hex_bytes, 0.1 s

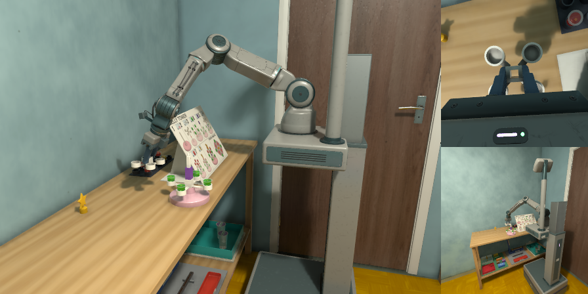R -276 387 1206, -39 91 16, 39 1 92, 25. Base. Camera 525, 0 27 96, 100 0 0

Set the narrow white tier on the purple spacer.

76480B70A800800800FFF800800800
